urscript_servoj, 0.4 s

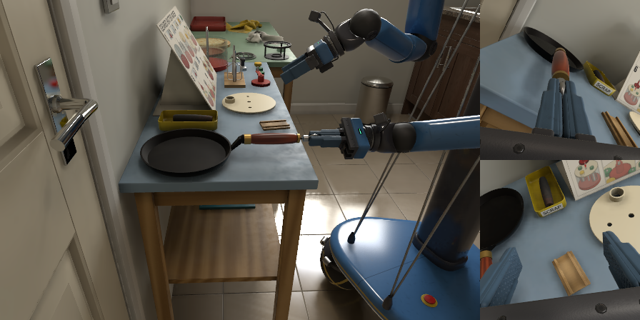R joints -15 -20 133 -35 -70 -131, 452 -240 152, 73 -36 -58, -51 -85 -11, 94. L joints -50 -8 79 -120 -37 -31, 464 -62 43, 95 -32 1, -30 -87 40, 6. Torso joints 664. Base. Camera 911 543 418, -33 -79 -52, -93 37 1
servoj([-0.2676, -0.3563, 2.3141, -0.6195, -1.2174, -2.2909]) # right
rq_move(0) # right
servoj([-0.8727, -0.1483, 1.3715, -2.0915, -0.6433, -0.5423]) # left
rq_move(240) # left
set_torso([0.664])
set_base([0.000, 0.000, 0.0000])

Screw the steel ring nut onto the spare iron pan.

servoj([-0.8734, -0.1478, 1.3723, -2.0862, -0.6426, 0.2723]) # left
rq_move(255) # left
set_base([0.000, 0.000, -0.0002])
